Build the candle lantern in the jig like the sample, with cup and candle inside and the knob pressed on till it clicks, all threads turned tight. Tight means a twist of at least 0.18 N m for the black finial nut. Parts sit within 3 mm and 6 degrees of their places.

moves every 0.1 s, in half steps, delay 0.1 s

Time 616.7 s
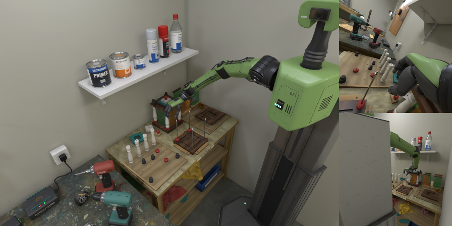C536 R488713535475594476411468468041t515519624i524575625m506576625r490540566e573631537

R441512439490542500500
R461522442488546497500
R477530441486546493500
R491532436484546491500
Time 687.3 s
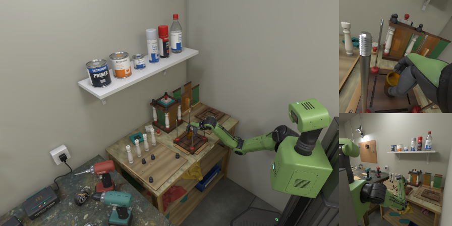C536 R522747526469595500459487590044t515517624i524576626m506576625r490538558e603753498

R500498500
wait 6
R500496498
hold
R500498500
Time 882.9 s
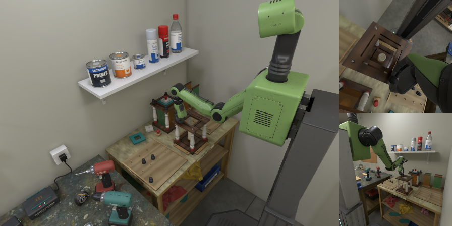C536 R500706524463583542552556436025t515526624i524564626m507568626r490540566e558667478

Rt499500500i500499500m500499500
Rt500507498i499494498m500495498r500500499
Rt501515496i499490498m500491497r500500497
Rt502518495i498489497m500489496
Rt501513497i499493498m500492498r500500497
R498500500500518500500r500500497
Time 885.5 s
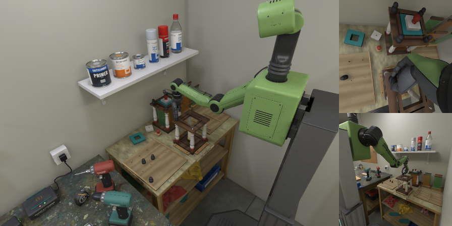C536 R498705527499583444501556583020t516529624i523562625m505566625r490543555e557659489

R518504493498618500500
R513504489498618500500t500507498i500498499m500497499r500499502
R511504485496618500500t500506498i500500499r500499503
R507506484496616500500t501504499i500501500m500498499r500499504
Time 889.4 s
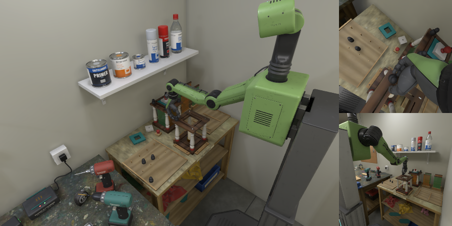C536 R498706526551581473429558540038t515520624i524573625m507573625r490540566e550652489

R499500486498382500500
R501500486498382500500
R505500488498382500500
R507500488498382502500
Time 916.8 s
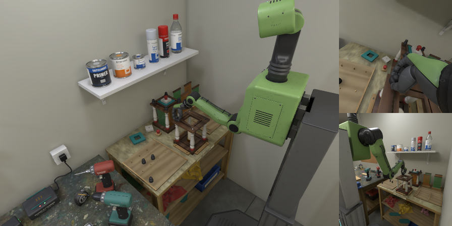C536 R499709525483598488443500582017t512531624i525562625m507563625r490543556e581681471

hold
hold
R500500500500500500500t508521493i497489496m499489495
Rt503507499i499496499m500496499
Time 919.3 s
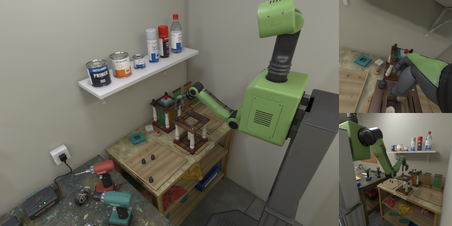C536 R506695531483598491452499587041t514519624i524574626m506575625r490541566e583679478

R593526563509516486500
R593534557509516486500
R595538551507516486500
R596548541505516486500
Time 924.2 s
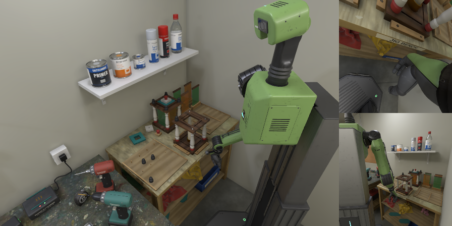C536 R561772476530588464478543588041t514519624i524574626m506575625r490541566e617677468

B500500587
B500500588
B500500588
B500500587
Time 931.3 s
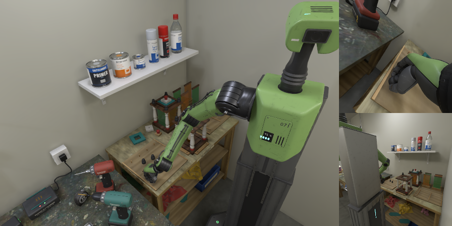C536 R457759443500600500420500560020t515526625i524561626m506561626r490541565e519661465

Rt502512497i498492497r500500497
Rr500500497
hold
Rr500498499
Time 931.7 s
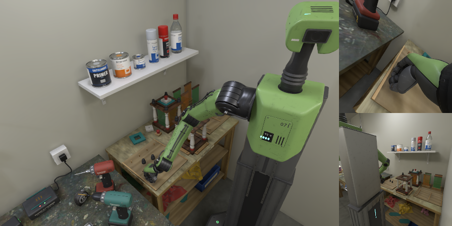C536 R457759443500600500420500560019t514527624i524561626m506561625r490541561e519661465

Ri499493498r500498499
Rr500498499
Rr500499498
Rr500499499
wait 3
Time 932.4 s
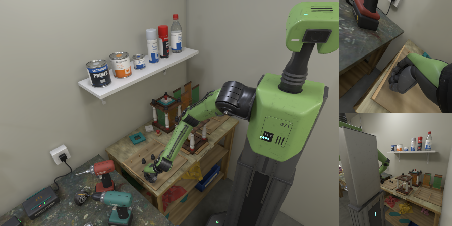C536 R457759443500600500420500560019t514527624i524561626m506561625r490538559e519661465

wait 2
R500494500500496500500
R500486500500490500500
R500478500500484500500
R500472500500480500500
R500464500500476500500
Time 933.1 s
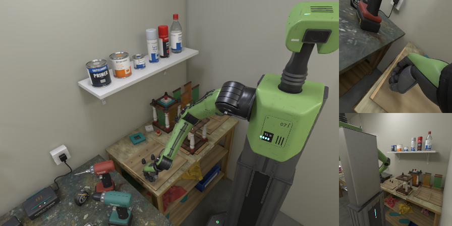C536 R457755443500600500415500553019t514528624i524561626m507561625r490538559e517656470

R500460500500474500500
R500462500500476500500
R502470500500484500500
R502484498500492500500
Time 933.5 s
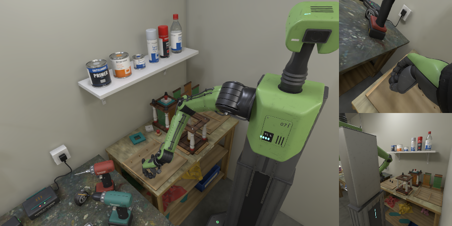C536 R457748443500600500408500539019t514528624i524561626m507561625r490538559e514648474

R502494500
hold
hold
R505494480506494500500
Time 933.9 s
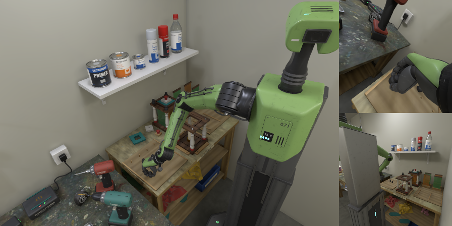C536 R457746443500600500406500535019t514528624i524561626m507561625r490538559e512645476

R512484455514488497500
R520472425518480495500
R527466407520474493500
R537470394515470489500
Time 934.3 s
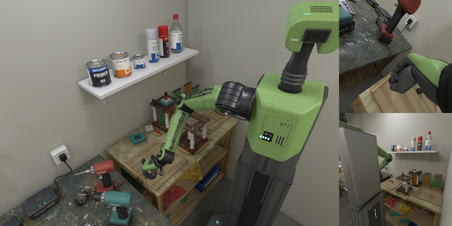C536 R459743435501600508404499527019t514528624i524562626m507561625r490538559e513648474

R545478392509468488500
R547488390501468486500
R543494390497468486500
R530492386494466490500
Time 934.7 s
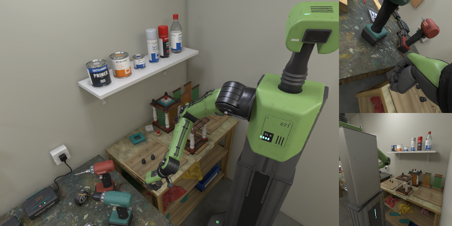C536 R468738412507598516400506505019t514528624i524562626m507561625r490538559e517659467

R514486385492464494500
R486476389494462502500
R461466398498462508500
R441458411503464514500
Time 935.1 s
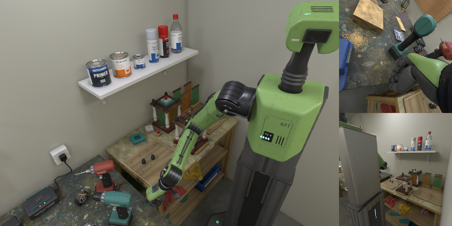C536 R470734389506599514403509479019t514528624i524562626m507561625r490538559e521671454

R430452421505468516500
R428448425503474516500
R432444423499478516500
R440438419495482514500
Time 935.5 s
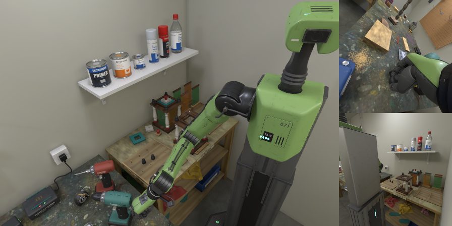C536 R456725371493598517410501457019t514528624i524562626m507561625r490538559e515675440

R450436414493484512500
R461436410489488511500
R473438405486488507500
R489442400484490505500
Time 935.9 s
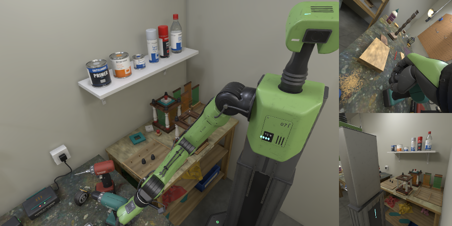C536 R445711353482598510416490447019t514528624i524562626m507561625r490538559e509676426

R503446398484490501500
R513448395484488499500
R519450395484488499500
R525450397484488497500
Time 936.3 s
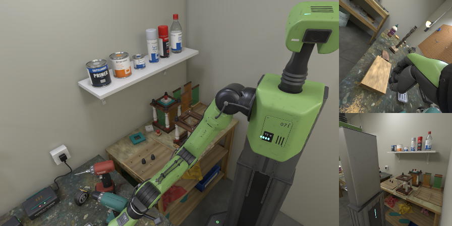C536 R444700331480598498420483442019t514528624i524562626m507561625r490538559e508677408

R531446400484488497500
R535442402484486499500
R535440404484486499500
R536438410484486501500
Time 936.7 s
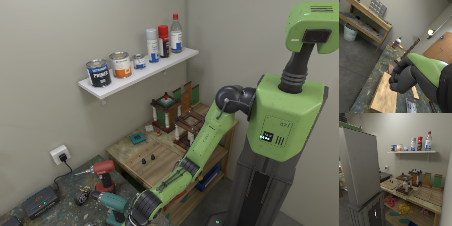C536 R450688309483597485425477437019t514528624i524562626m507561625r490538559e511675391

R534438418484486501500
R529448434488490501500
R522460455490492500500
R513480477
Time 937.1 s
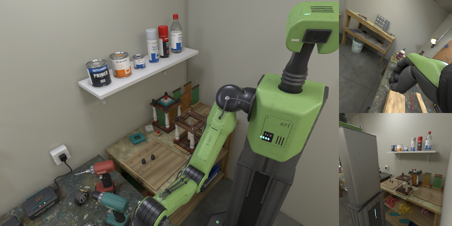C536 R456676292484595474431470434019t514528624i524562626m507561625r490538559e514671377

hold
hold
R500500500
R500500500
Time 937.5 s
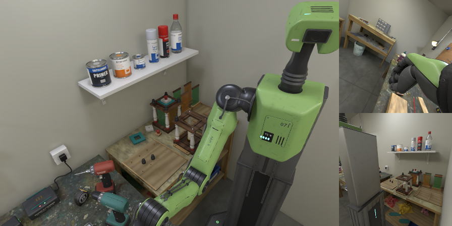C536 R458673289484595471433469433019t514528624i524562626m507561625r490538559e515670375

B500500498
B500500492
B500500485
B500500478
R498500504 B500500473
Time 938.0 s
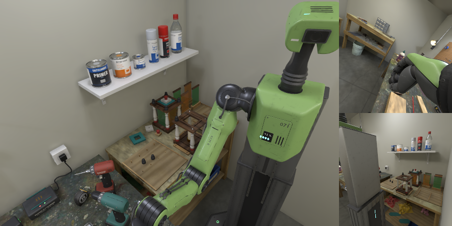C536 R455673291484595472431469434019t514528624i524562626m507561625r490538559e514670377

B500500467
B500500461
R500500500500500500500 B500500456
B500500451
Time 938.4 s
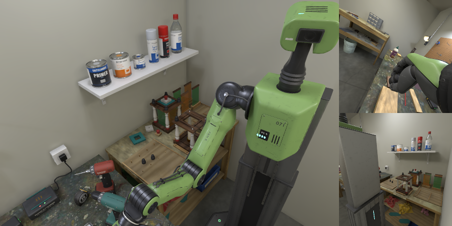C536 R444673308481595474425469442019t514528624i524562626m507561625r490538559e511670387

B500500446
R500498502 B500500441
B500500436
B500500432
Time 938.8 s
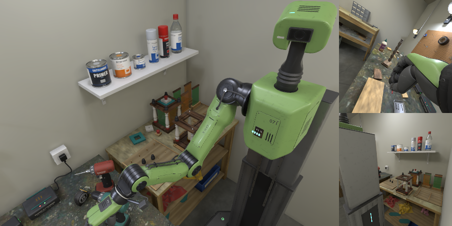C536 R432673330477595477417469453019t514528624i524561626m507561625r490538559e510670398

B500500428
B500500425
R500500502 B500500422
B500500419
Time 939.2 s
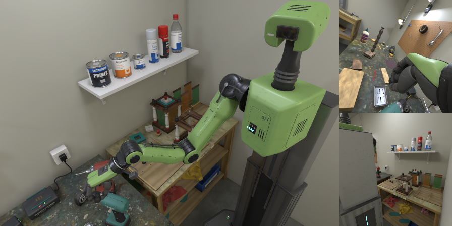C536 R420673366473595482409469472019t514528624i524561626m507561625r490538559e510670416

B500500417
B500500415
B500500413
B500500411
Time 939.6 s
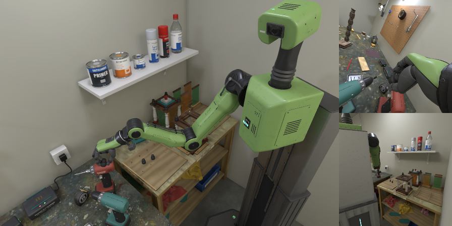C536 R416673415469595490405469497019t514528624i524561626m507561625r490538559e518670441

B500500411
B500500412
B500500412
B500500412
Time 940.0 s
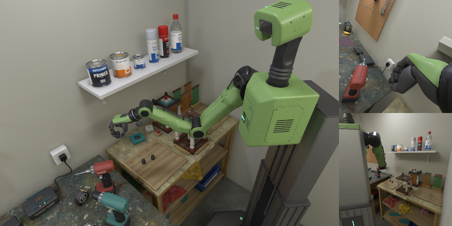C536 R423673455468595498407469519019t514528624i524562626m507561625r490538559e527670455

B500500413
B500500415
B500500417
B500500419
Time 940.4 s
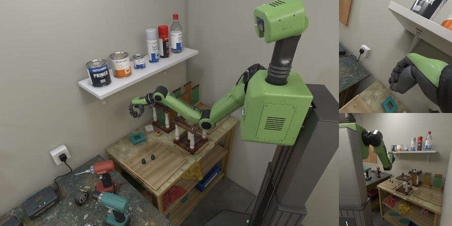C536 R445673501468595507416469544019t514528624i524561626m507561625r490538559e546670474

B500500422
B500500426
B500500429
B500500433
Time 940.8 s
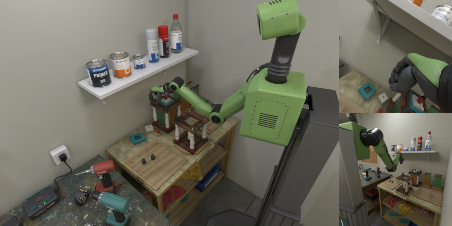C536 R467673529470595513427469560019t514528624i524561626m507561625r490538559e558670481

B500500438
B500500442
B500500447
R498500500 B500500452
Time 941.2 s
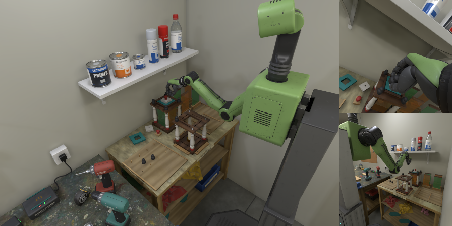C536 R493673551473595518439469573019t514528624i524561626m507561625r490538559e574670487

B500500457
R498498498 B500500463
B500500469
B500500475
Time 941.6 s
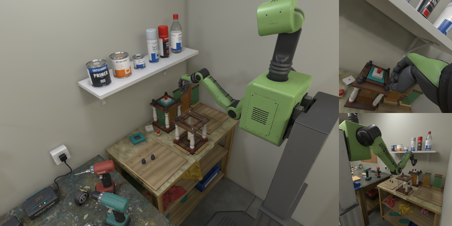C536 R513673563476595522449469580019t514528624i524561626m507561625r490538559e584670489

B500500480
B500500487
R498500500 B500500493
hold
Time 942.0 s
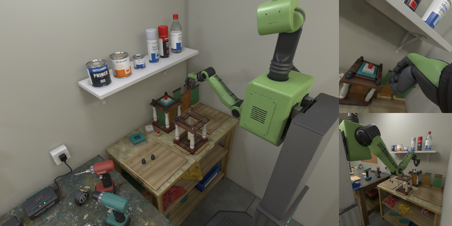C536 R522673568477595523454469583019t514528624i524561626m507561625r490538559e589670489

hold
hold
R500520492496498496500
R499542482490498493500
